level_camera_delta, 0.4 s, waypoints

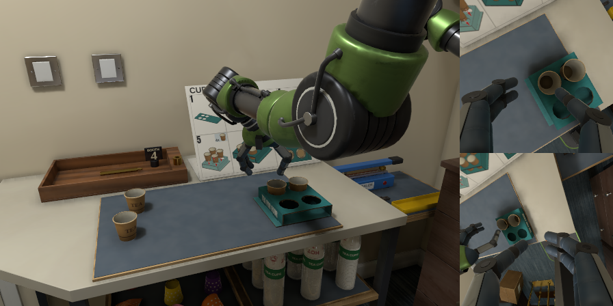R 305 192 774, -20 98 0, 98 20 1, 26, tips 0 -22 146, 12 21 146, -12 21 146. L 81 330 749, 11 92 37, 96 0 -28, 59, tips 0 39 146, 12 -37 147, -12 -37 147. Base. Camera 1257, -1 36 93, 100 2 0

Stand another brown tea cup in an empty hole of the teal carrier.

R499500500t500500500i500500500m500500500 L348499485501438501502t500501500i500499500m500499500 B500500500
